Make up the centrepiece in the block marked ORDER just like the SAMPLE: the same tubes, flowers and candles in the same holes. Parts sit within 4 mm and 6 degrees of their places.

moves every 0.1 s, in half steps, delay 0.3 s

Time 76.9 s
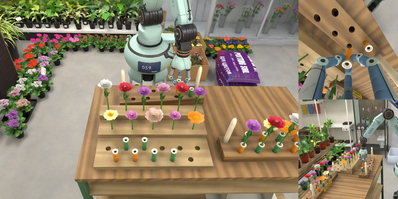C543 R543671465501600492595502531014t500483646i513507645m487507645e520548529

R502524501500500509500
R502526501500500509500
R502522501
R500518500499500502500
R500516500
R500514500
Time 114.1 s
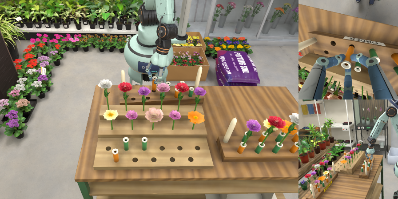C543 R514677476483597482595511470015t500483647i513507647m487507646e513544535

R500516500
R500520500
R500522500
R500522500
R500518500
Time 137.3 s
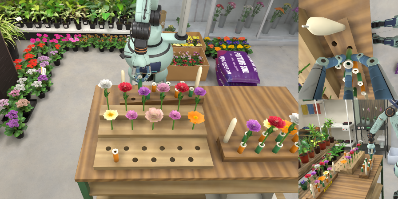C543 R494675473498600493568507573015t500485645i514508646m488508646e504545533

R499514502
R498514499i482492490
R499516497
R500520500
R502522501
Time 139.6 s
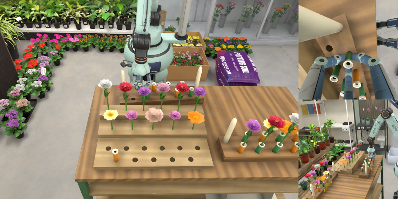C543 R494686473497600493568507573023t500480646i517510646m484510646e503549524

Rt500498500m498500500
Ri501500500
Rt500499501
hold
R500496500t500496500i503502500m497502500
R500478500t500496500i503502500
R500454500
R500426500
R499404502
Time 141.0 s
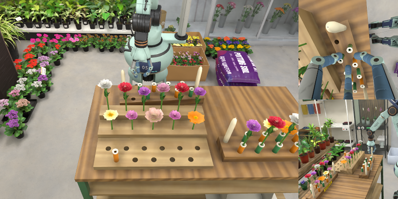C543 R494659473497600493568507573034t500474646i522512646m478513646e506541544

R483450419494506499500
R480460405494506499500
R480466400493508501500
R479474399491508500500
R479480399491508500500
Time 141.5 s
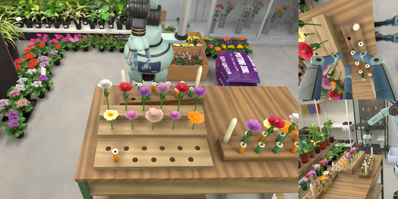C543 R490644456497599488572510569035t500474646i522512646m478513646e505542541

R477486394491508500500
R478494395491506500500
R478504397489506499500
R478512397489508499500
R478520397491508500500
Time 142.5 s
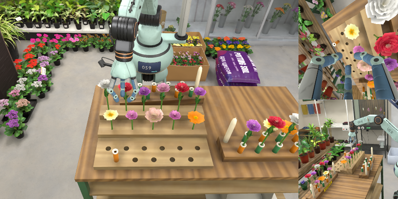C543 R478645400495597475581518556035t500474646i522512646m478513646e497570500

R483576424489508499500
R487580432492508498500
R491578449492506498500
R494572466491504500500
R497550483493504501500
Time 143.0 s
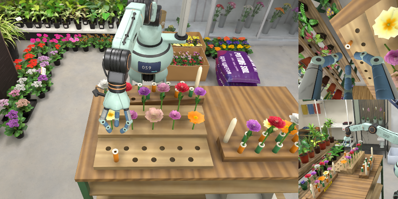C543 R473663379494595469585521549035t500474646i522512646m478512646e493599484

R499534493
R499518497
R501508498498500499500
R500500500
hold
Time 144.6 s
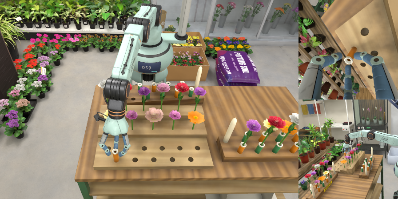C543 R472685374494593465586523546035t500475646i522512646m478512646e492611480

Rt500500501i499500500m500501500
R500500500t500503499i496498499m504498499
Rt500504501i497498501m503498501
Rt500505500
Rt500504501i497498501m503498501
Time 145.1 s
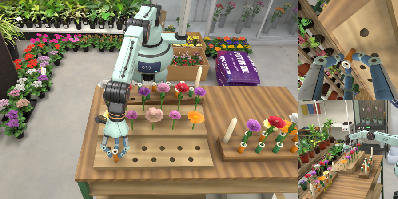C543 R472687374494593464586523546024t500480647i517510646m482511646e492612480

Rt500501499i498499499m502499499
Rt500504497i494496496m506496496
Rt500508496i490494494m510494494
Rt500509496i489494494m511494494
hold
hold
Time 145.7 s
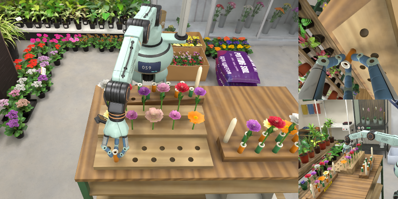C543 R472687374494593464586523546017t500483646i514508646m485509646e492612480

R500486500t500511495i486492492m514491492
R500472500t500512494i485491491m515491491
R500458500
R500450500500502500500
R500432504501510498500
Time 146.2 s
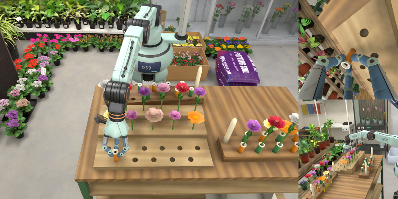C543 R472685374494593465586523546016t500485646i513508646m486509646e492610481

R502416510503522495500
R504412520505530494500
R505416531506534492500
R507422541508534493500
R508426548508534493500
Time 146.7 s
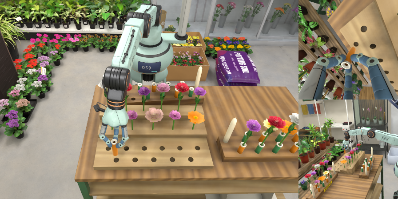C543 R472668375492594466591520536015t500485646i513508646m486509646e493603482

R510430553507536494500
R509434557509536495500
R510438560509534495500
R511442562506534496500i485493492m514490492
R512442569506536496500
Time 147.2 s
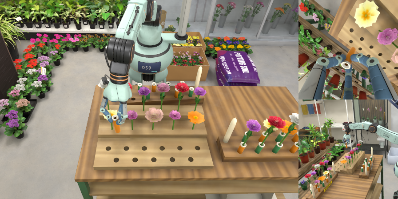C543 R475647388488596475599513505015t500485646i513508646m486509646e496584490

R513444572506536496500
R513450572505536498500
R514456575504536500500
R514464579504536500500
R513470581504536500500
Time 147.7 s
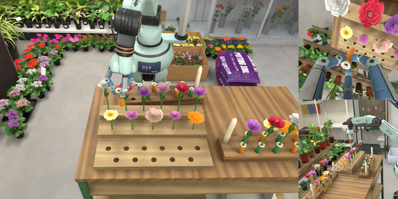C543 R478631406485598484596510472015t500485646i513508646m486508646e500566504

R514480584504536500500
R515492586504536500500
R515508586506536501500
R513522581505536503500
R512536574503536504500
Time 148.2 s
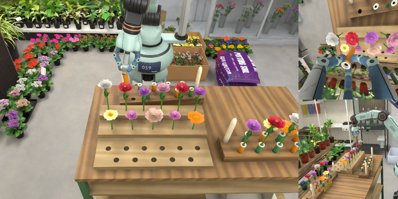C543 R481623428481598493581511442015t500485646i513508646m486508646e503551521

R512550569503536504500
R512562559503536504500i486491492m516491491
R510570549502536505500
R506578538502536505500
R505582531502536505500
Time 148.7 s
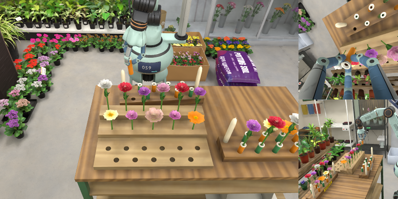C543 R485632450478597502556515419015t500485646i513508646m486508646e506545532

R502586519501532507500t500509496i488493494m513491493
R502588510499528506500
R501586503501516503500t500511495i487492493m514491492
R502576501i486492491m515490491
R500558500
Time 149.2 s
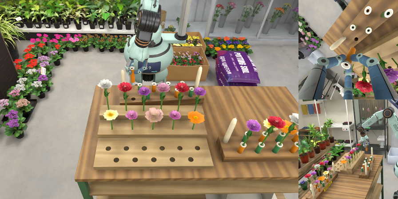C543 R486655459474596511526518405015t500485646i513508646m486508646e506549525

R500534500
R500518500t500510496i489494494m513492493
Rt500508496i491495495m511494494
hold
R500500500
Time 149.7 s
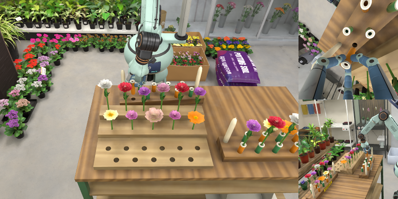C543 R486670459474596513522519404015t500485646i513508646m486508646e506554518

hold
hold
hold
R503512499501500503500
R504524500502500505500
R504526500502500505500
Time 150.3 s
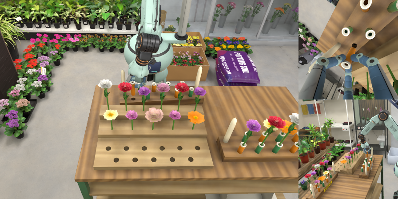C543 R487671459474596513522519404015t500484646i513508646m486509646e506554517

R503522499
R501518498
R500516500
R500514500
R500514500
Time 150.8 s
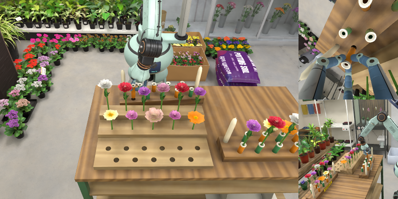C543 R487676459471595514521521404015t500484646i513508646m486509646e507557513

R500516500
R500520500
R500522500
R500522500
R500518500
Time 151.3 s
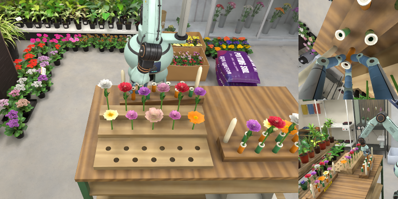C543 R487681459471595514521520404015t500484646i513508646m486509646e507559511

R500514500
R500508500
hold
hold
R500500500t500506498i493496497m508494496
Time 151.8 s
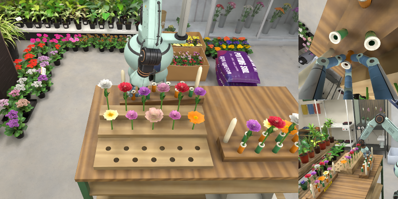C543 R487686459471595514521521404015t500485646i513508646m486509646e507561508

Rt500502499i498499499m503498499
Rt500499500i501501500m499501500
Rt500497500i503502500m497502500
Rt500496500m497502500
Ri502501500
Ri502501500
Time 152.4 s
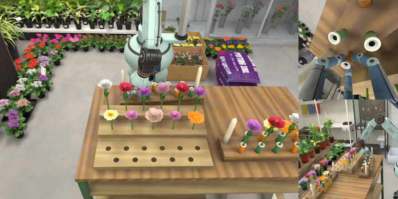C543 R487686459471595514521520404018t500483646i514509646m485509646e507561508

Rt500499500i502501500m499500500
Rt500499500i502501500m499500500
hold
Rt500499500
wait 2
R502478501t500496500i504502500m497502500
R502452501
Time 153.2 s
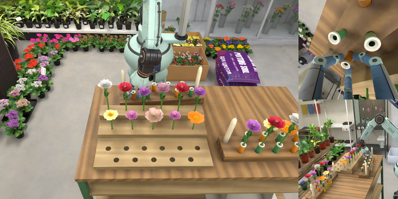C543 R487686459471595514521520404027t500478646i518511646m481511646e507561508

R499424502m497502500
R499406502
R499398502
R500400500500502500500
R497412496497512496500
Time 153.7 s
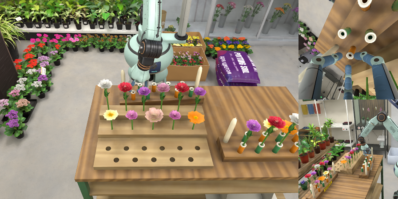C543 R487671459471595514521520404034t500475646i522513646m478513646e507554517

R494426489490522493500
R486438474487526490500
R479446459486530487500
R475454449486532487500
R474462446488530488500
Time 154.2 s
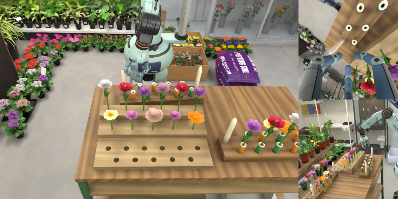C543 R486648456478597511509513401035t500475646i522513646m478513646e506548527

R473464445489532486500
R474464446489532486500
R475468449490528489500
R479474455492524489500
R484488468493518490500
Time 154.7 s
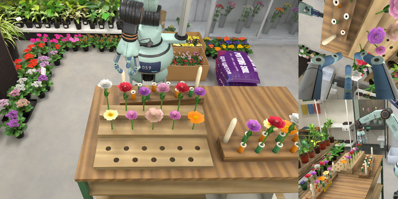C543 R479637441493600504480503402035t500475646i522513646m478513646e500551522

R491500482496512494500
R495504491
R499502497
hold
hold
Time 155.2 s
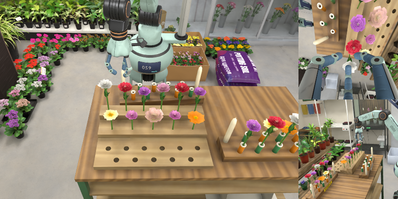C543 R476634434500600500465500406035t500475646i522513646m478513646e497555517

Rt500497501i502501501m497501501
Rt500484505i514508505m486508505
Rt500467505i531518505m469518505
Rt500452500i539522501m458524500
Rt500459496i537521496m463521496
hold
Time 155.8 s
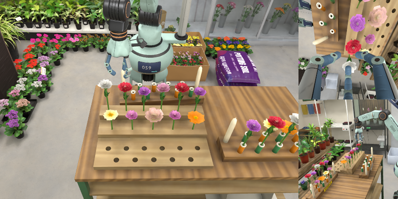C543 R476634434500600500466500406063t500460651i534520651m466520651e497555517

Rt500489497
hold
Rm499501499
R501492498500506500500t500511500i491495499m509495499
R498478495500514500500t500513500i490494500m510494500
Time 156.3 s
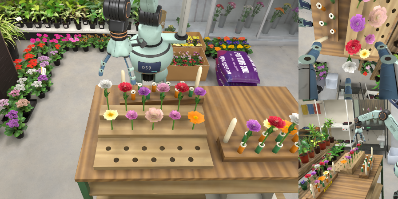C543 R476634434500600500466500406142t500418647i570541647m430540647e497555517

R493472486500518500500t500512499i491495499m509495499
R486482469500524500500t500508499i491495499m509495499
R478496452500528500500t500506500i491495500m509495500
R473508443500530500500t500505500i490494500m510494500
R472512441500532500500t500505500i489494500m511494500
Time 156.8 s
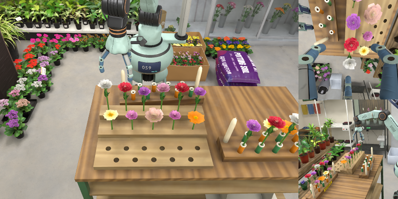C543 R474629430500600500453500412120t500432647i559534647m441534647e496557514

R473514439498534499500t500506500i490494500m510494500
R472518441497534501500t500507500i490494500m510494500
R475522444499532502500t500508500i491495499m509495499
R481532456500528500500t500509500i496498500m504498500
R489548473498520499500t500509500i496498500m504498500
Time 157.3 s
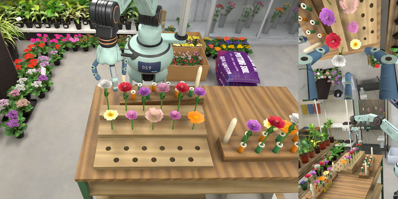C543 R467632414500600500428500430091t500441647i544525647m456525647e490574498

R494564489497510501500t500509500i498499500m502499500
R499582497499504502500t500499500i496498500m504498500
R500588500t500504499i491495498m509495498
R501578498t500502500i498499500m502499500
R500560500t500509499i493496499m506496499
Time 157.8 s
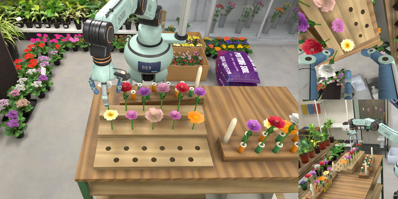C543 R464648408500600500418500443074t500453647i538522646m462522646e488584492

R500540500t500503500i504502501m496502501
R500522500
R500510500
R500504500
hold
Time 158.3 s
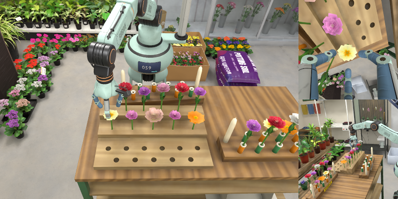C543 R464662408500600500418500443066t500457646i535520646m465520646e488586491

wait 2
R500510500
R500524500
R501542498
R501554498
R501558498
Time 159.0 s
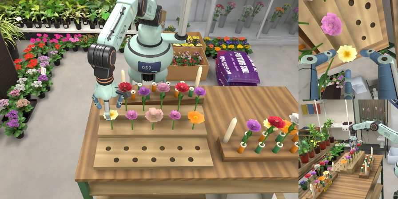C543 R464664408500600500418500442069t500457646i537521646m463521646e487587491

R500554500t500503496i498499496m502499496
R500544500t500503499i496498499m503498499
R500534500t500502497i497498495m503499495
R500520500t500504494i497498494m503498494
R500512500t500503494
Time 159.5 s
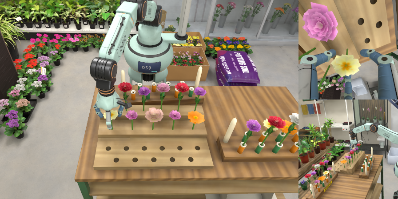C543 R464678408500600500418500443066t500459644i536521645m464520645e487591488

Rt500503497i500500499m500500499
Rt500502500i497498499m503498499
Rt500502499i495497494m505497494
Rt500509493i491495493m510495493
Rt500510494i492495495m508495495
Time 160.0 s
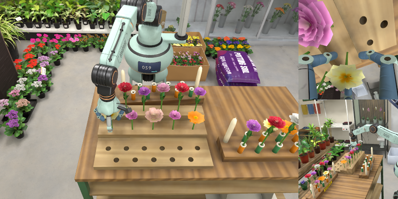C543 R464683408500600500418500442058t500463639i532519639m468519639e487592488

Ri492496498m508496498
Rt500504498m505497499
Rt500503499i495497499m505497499
Rt500490504i495497500m505497500
hold
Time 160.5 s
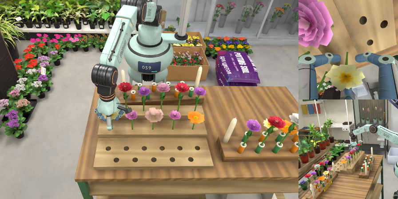C543 R464682408500600500418500442034t500474633i521512633m479512633e487592488

Rt500501498i494497498m506497498
Rt500504497i498499500m502499500
Rt500512497
hold
Rt500507499
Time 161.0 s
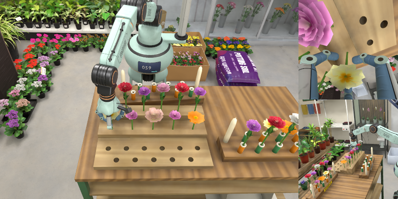C543 R464682408500600500418500443027t500469634i515509632m485509632e487592488

Rt500505500i501500500
Rt500500499i500499499m501499499
Rt500501499i497498498m503498498
Ri498499499m501499499
Rt500503500i497499499m503498499
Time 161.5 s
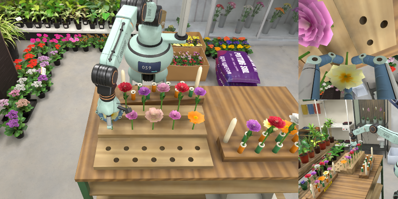C543 R464682408500600500418500443020t500480633i515509633m485509633e487592488

Rt500505501i497498501m503498501
hold
Rt500504500i497498501m503498501
Rt500505500i496498500m504498500
Ri496498500m504498500
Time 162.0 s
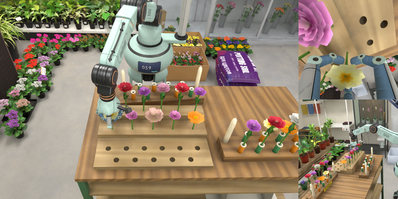C543 R464682408500600500418500443012t500483632i511507632m489506632e487592488

Rt500504500i496498500m504498500
Rt500499500i496498500m500500501
Rt500501499i498499498m502499498
Rt500502498i498499497m503498497
Rt500504498i498499497
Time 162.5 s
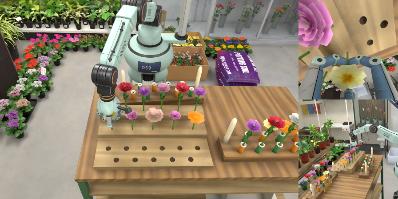C543 R464682408500600500418500443003t500488633i507504633m493504633e487592488

hold
Rm503498498
Rt500502499
R500496500
R500480500
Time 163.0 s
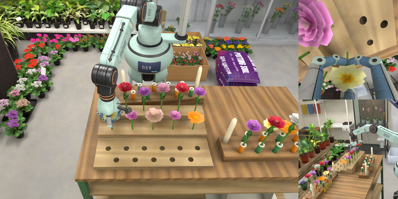C543 R464682408500600500418500442002t500489632i507504632m493504632e487592488

R500460500
R500446500
R500436500
R500418500
R500402500
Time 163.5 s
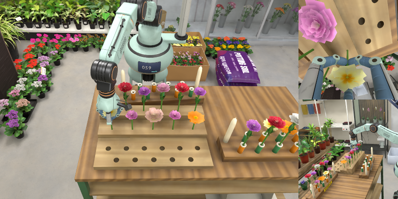C543 R464675408500600500418500442002t500489632i507504632m493504632e487589489

R499392502
R501390503
R508392511
R516396523
R528404540501502498500
